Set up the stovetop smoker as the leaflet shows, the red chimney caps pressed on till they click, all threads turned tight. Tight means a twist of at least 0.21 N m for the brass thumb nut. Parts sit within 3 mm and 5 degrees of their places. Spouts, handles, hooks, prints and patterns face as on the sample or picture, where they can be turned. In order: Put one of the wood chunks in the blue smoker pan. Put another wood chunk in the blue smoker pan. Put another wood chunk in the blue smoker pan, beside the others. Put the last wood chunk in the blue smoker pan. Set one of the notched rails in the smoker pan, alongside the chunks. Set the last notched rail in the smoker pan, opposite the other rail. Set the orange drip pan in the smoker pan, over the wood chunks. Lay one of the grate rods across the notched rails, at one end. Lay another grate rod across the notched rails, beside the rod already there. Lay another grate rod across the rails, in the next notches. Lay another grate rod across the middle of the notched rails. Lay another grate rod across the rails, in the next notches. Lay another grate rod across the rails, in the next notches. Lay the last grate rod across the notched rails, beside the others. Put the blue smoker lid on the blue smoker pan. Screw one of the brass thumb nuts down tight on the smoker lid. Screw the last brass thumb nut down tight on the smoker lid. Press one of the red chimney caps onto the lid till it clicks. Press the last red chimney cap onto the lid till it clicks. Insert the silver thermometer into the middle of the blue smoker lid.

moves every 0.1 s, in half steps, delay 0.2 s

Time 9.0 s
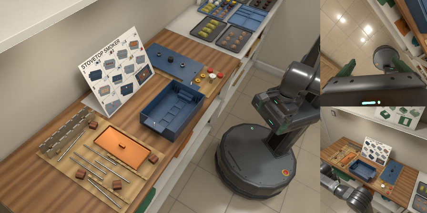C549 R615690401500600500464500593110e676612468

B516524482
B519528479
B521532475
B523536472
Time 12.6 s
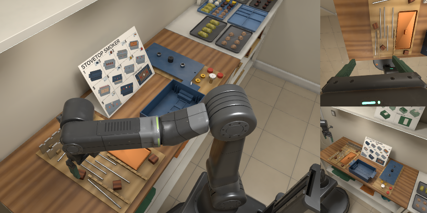C549 R455691351500600500553500585110e545612343

hold
R504498501500500500460
R511490506500500500460
R521488517500502500460
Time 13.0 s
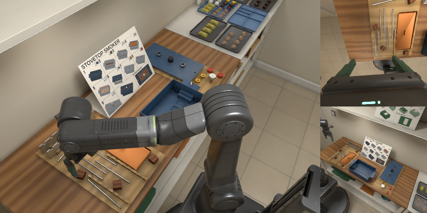C549 R454691352500600500553500585110e543612342

R540506531500504500460
R557532541500504500463
R567552549500504500500
R570562552500504500500
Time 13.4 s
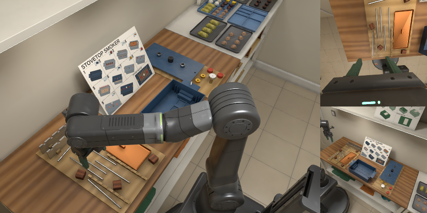C549 R460691356500600500555500584070e547611343

R570568552500504500500
R570568552500506500500
R569566552502506500500
R569566552502504500500
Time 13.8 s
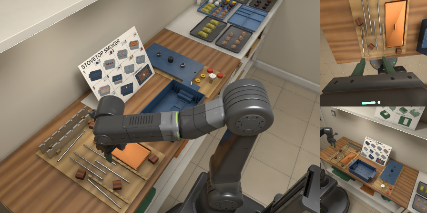C549 R474705368500600500557500582050e555609345

R569568552500504500500
R570568552500506500500
R570566552
R569566552502504500500
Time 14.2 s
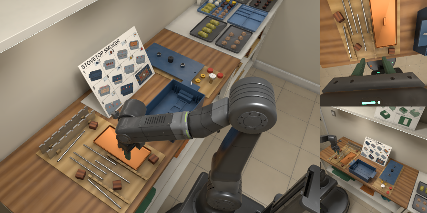C549 R489720379500600499560501580050e558609347

R563568549502506500500
R558568543500506498500
R540562531
R525552518502502500500
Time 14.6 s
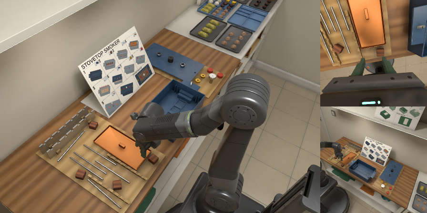C549 R504735390499600500564501577050e555609350

R511538506
R503524503
R500512500
hold
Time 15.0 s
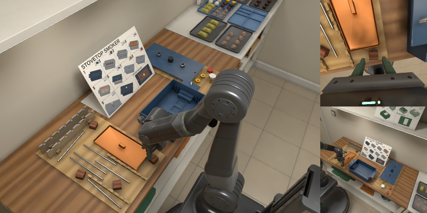C549 R508745393499600500564500576050e548611355

hold
hold
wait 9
R502514498
R502530498498498500500
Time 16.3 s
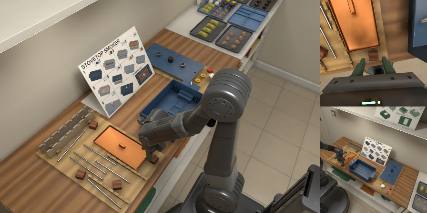C549 R508746393500600500565500576050e546612356

R500538500
R500536500
R502528498
R502520498
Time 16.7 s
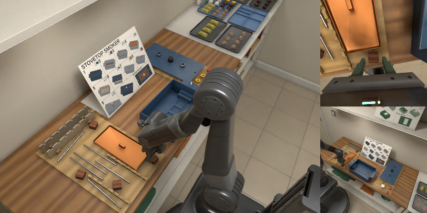C549 R508752393500600499564501577050e541613359

R500512498
R500504500
hold
R500498500500500500460
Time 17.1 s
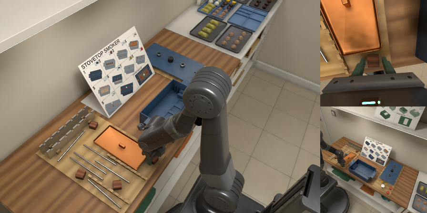C549 R508756393500600499564501577050e536615361

R500498500500500500460
R500498500502500500460
hold
R502500498500500500460
R502500498500500500490
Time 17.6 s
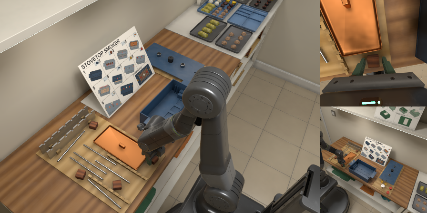C549 R508756393500600500564500577038e536615361

R502500498500500500490
R500500500500500500490
R500500500
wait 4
R500482500500502500500
R502462500500504500500
